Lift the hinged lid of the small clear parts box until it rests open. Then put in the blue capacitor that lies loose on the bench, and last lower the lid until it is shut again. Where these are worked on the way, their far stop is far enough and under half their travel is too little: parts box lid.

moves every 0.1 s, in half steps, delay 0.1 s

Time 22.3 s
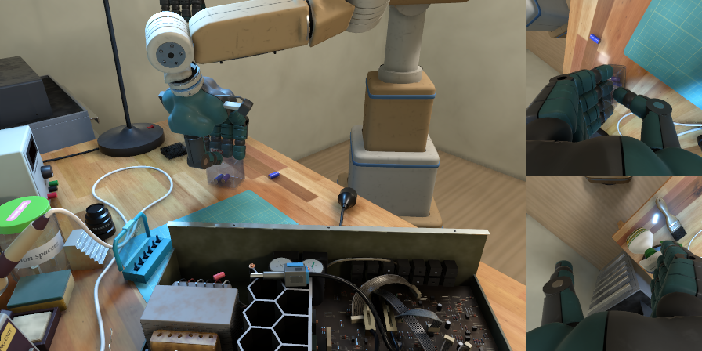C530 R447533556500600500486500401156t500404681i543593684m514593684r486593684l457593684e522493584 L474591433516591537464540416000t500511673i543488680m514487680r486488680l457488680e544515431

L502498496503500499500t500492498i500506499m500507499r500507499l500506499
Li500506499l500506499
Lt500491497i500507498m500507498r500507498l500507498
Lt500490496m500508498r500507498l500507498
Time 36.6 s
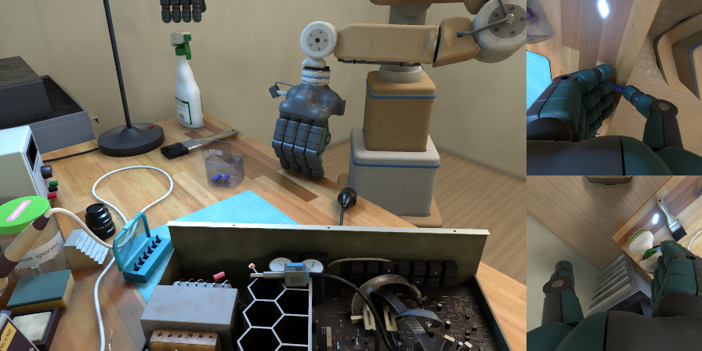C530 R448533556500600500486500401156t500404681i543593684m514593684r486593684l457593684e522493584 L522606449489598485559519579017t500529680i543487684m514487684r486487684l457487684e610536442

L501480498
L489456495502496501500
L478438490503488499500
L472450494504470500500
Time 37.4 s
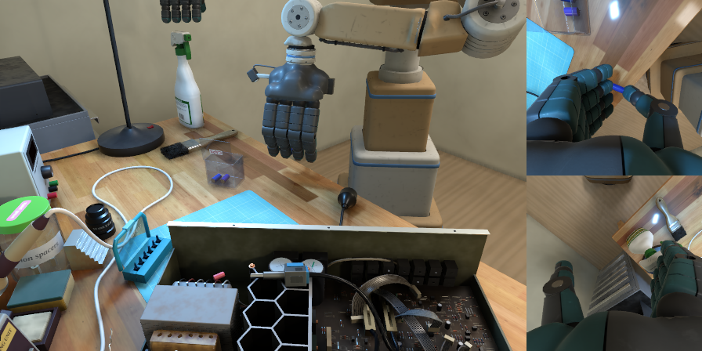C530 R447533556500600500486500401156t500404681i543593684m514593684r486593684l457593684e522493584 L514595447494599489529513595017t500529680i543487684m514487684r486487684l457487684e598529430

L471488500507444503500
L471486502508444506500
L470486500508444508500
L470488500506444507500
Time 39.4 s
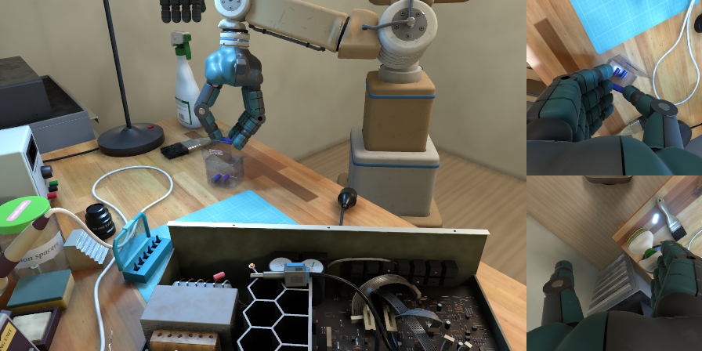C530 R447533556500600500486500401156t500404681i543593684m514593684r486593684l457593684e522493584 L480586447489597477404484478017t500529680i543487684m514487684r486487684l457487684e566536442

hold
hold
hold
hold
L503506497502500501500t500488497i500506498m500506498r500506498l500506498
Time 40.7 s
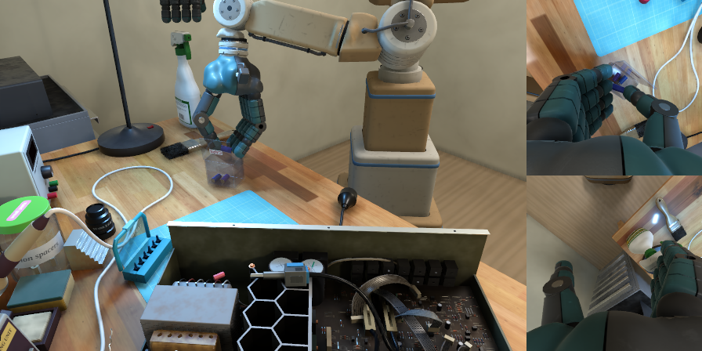C530 R447533556500600500486500401156t500404681i543593684m514593684r486593684l457593684e522493584 L480590445490597477405483473019t500531680i543486684m514486684r486486684l457486684e567537443

Lt500505500i500494500m500493500r500494500l500494500
Lt500505500i500489500m500488500r500490500l500490500
Lt500502500i500491500m500491500
Lt500499501
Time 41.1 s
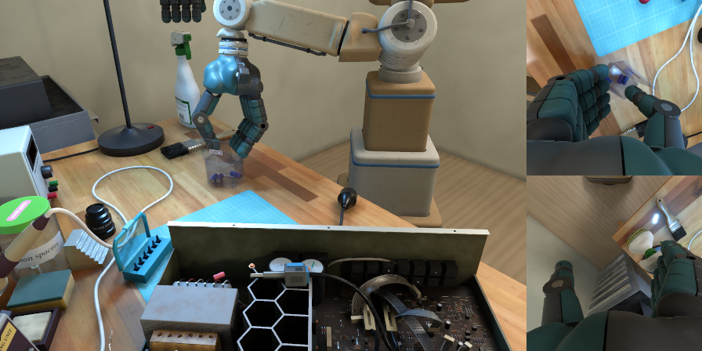C530 R447533556500600500486500401156t500404681i543593684m514593684r486593684l457593684e522493584 L480590445490597477405483473031t500535680i543478684m514478684r486478684l457478684e567537443

Lt500497500
Lt500496500
Lt500495500m500499500
Lt500495500
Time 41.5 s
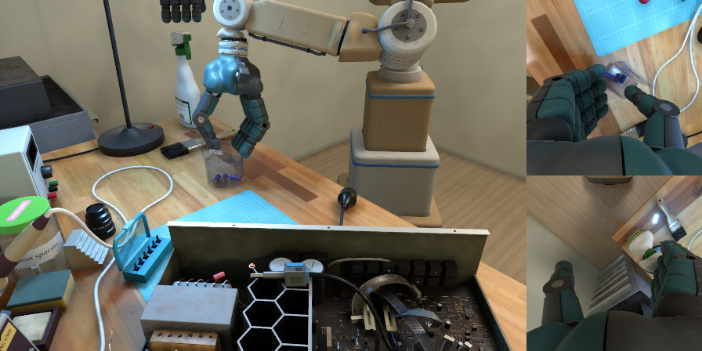C530 R447533556500600500486500401156t500404681i543593684m514593684r486593684l457593684e522493584 L480590445490597477405483473032t500533680i543475684m514475684r486475684l457475684e567537443

hold
Lm500499499
hold
hold
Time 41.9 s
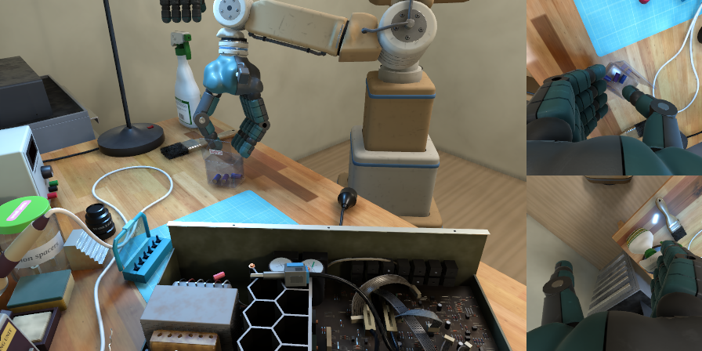C530 R447533556500600500486500401156t500404681i543593684m514593684r486593684l457593684e522493584 L480590445490597477405483473028t500529680i543475684m514475684r486475684l457475684e567537443

Lm500499499
hold
L504488502t500501500i500499500m500497499r500499500l500499500
L504470500
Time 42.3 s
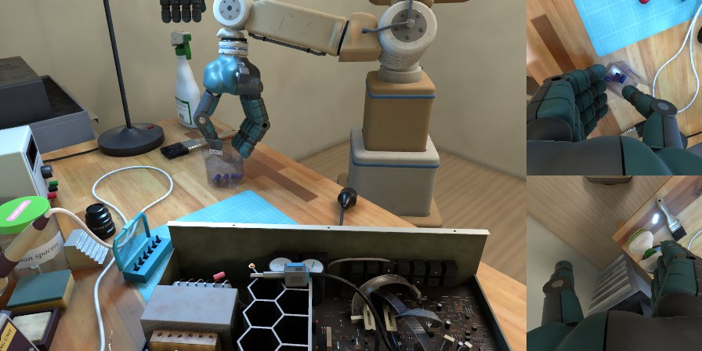C530 R447533556500600500486500401156t500404681i543593684m514593684r486593684l457593684e522493584 L480590445490597477405484473028t500528680i543475684m514475684r486475684l457475684e567537443

L504456491508500497500m500499500
L506450476521500487500
L509450465530502481500
L511448461533502480500
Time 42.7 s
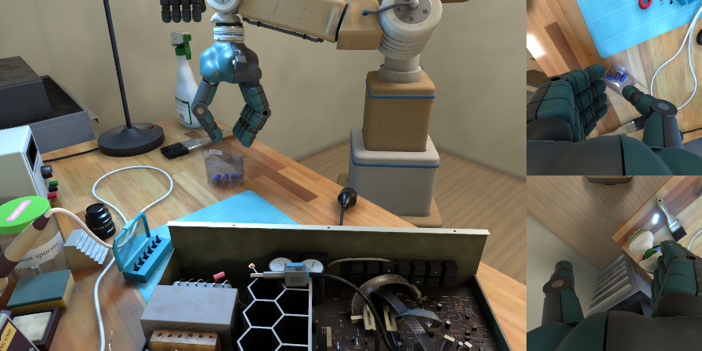C530 R448533556500600500486500401156t500404681i543593684m514593684r486593684l457593684e522493584 L481581442496599486404492472030t500529680i543474684m514474684r486474684l457474684e564529434

L506456461526500485500
L495474463514500493500
L490494467
L492508474
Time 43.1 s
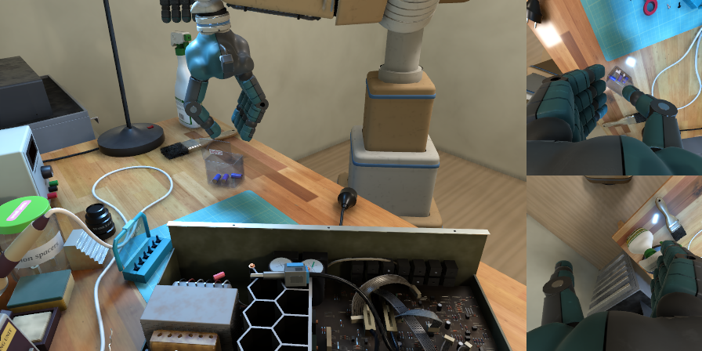C530 R448533556500600500486500401156t500404681i543593684m514593684r486593684l457593684e522493584 L480575433505600502404505473030t500529680i543474684m514474684r486474684l457474684e560514422

L498514490
L508510517
L518504534
L522502540
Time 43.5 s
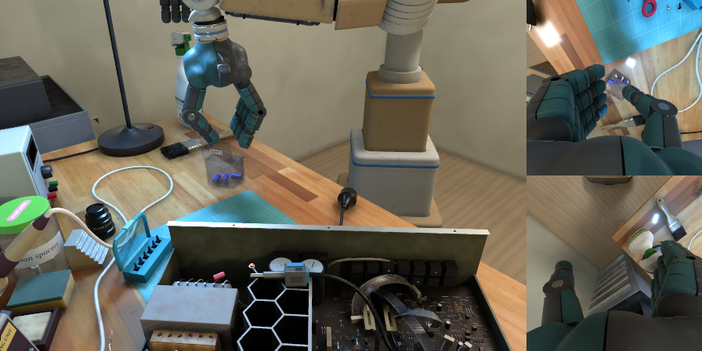C530 R447533556500600500486500401156t500404681i543593684m514593684r486593684l457593684e522493584 L480578433505600502404505473030t500529680i543474684m514474684r486474684l457474684e560515423

L520506539
L516512538
L516518533
L513524530
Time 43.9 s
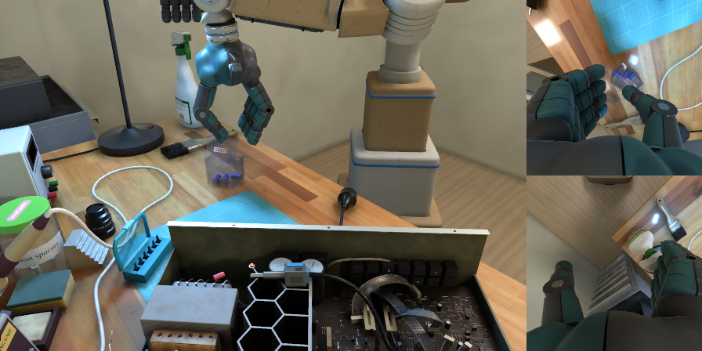C530 R448533556500600500486500401156t500404681i543593684m514593684r486593684l457593684e522493584 L484581442505600502404505473030t500529680i543474684m514474684r486474684l457474684e562520425

L510526522
L508526512
L507526505
L505524502
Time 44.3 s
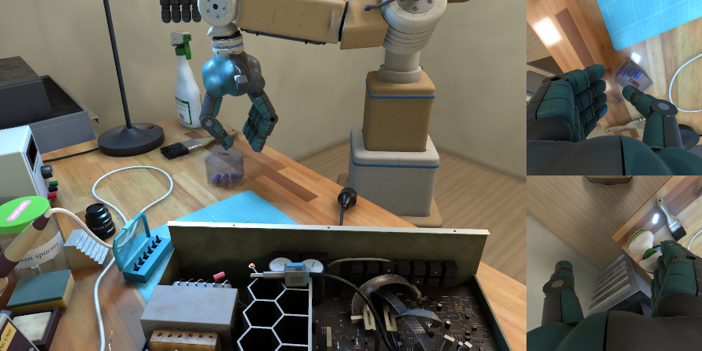C530 R447533556500600500486500401156t500404681i543593684m514593684r486593684l457593684e522493584 L486587445505600502404505473030t500529680i543474684m514474684r486474684l457474684e564526430

L506520501
L508524497
L510524498
Lt500503502
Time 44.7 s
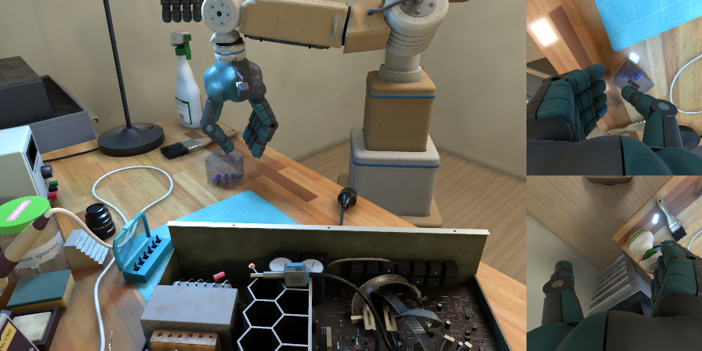C530 R448533556500600500486500401156t500404681i543593684m514593684r486593684l457593684e522493584 L485590445502600501404503473028t500527679i543474684m514474684r486474684l457474684e565527431

Lt500504502
Lt500505503
hold
L511512500t500506503
L508494501
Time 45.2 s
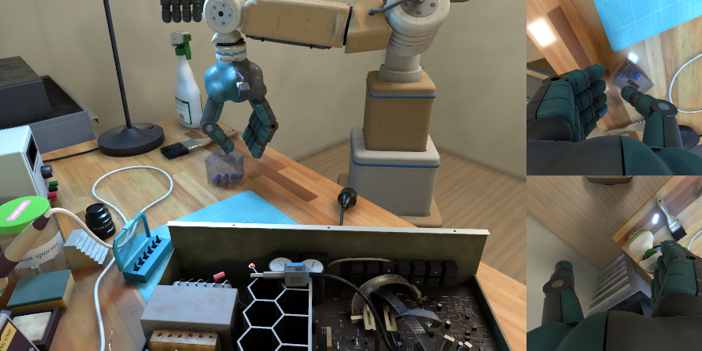C530 R448533556500600500486500401156t500404681i543593684m514593684r486593684l457593684e522492584 L485590445502600501404502473027t500526679i543474684m514474684r486474684l457474684e566528431

L504472502t500512503i500495500m500495500r500495500l500495500
L501444503t500519502i500489500m500489500r500489500l500489500
L510420507t500517500i500484500m500484500r500484500l500484500
L526414516t500515499i500484500m500484500r500484500l500484500
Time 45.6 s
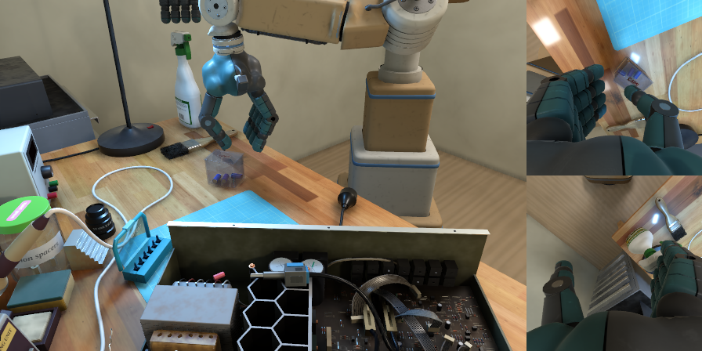C530 R447533556500600500486500401156t500404681i543593684m514593684r486593684l457593684e522493584 L485584445504600502404505473040t500535682i543470684m514470684r486470684l457470684e564525429

L537416525t500509499
L544422530t500505499
L547432532
L544440530
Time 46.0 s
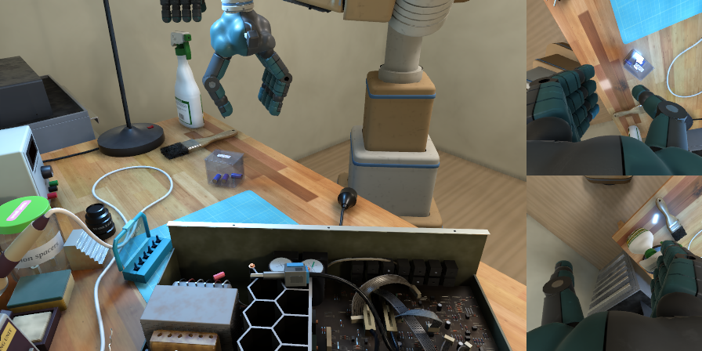C530 R448533556500600500486500401156t500404681i543593684m514593684r486593684l457593684e522493584 L492567450504600501404504472068t500549681i543455684m514455684r486455684l457455684e566515420

L535452524
L525464518
L517478510
L509488504
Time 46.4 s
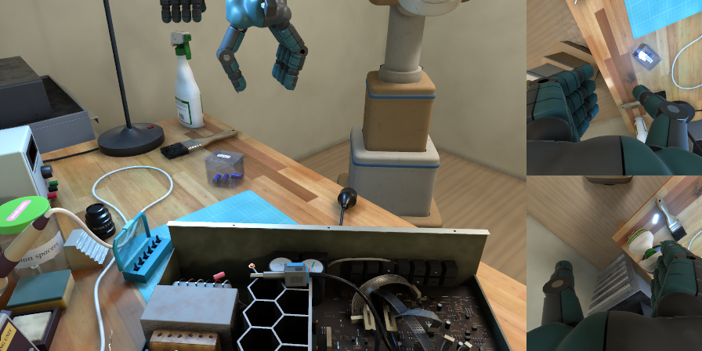C530 R448533556500600500486500401156t500404681i543593684m514593684r486593684l457593684e522493584 L499556455504600502404504472070t500549681i543454684m514454684r486454684l457454684e567507415

hold
hold
hold
hold
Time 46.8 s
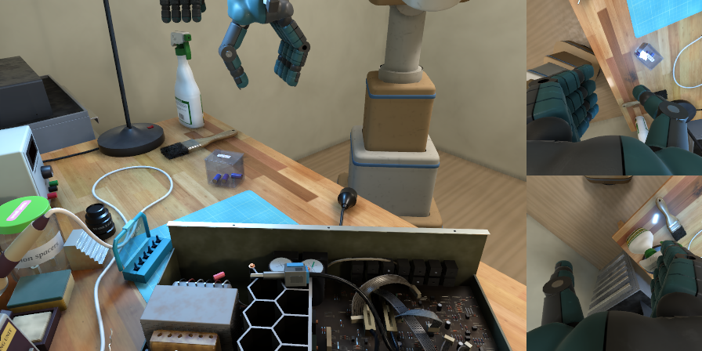C530 R447533556500600500486500401156t500404681i543593684m514593684r486593684l457593684e522493584 L500555455505600502404505473070t500550681i543454684m514454684r486454684l457454684e567506414

hold
hold
hold
hold
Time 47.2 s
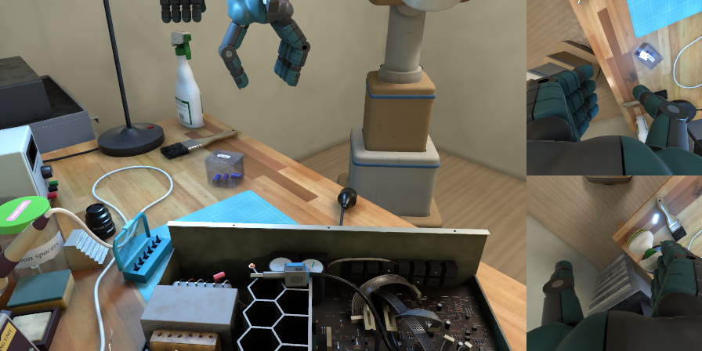C530 R448533556500600500486500401156t500404681i543593684m514593684r486593684l457593684e522493584 L500555456505600502404505473070t500550681i543454684m514454684r486454684l457454684e567506414

hold
hold
hold
hold
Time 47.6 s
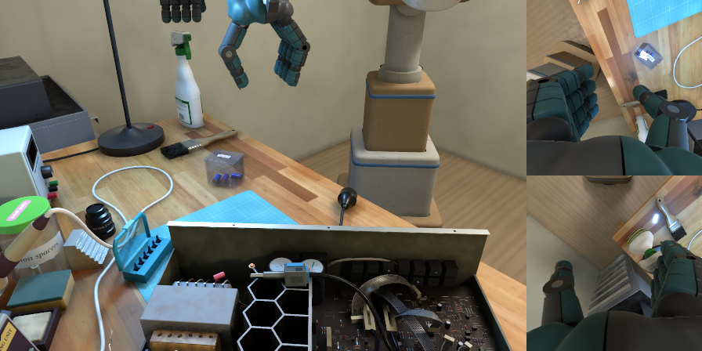C530 R448533556500600500486500401156t500404681i543593684m514593684r486593684l457593684e522493584 L500555456505600502404505473070t500550681i543454684m514454684r486454684l457454684e567506414

done
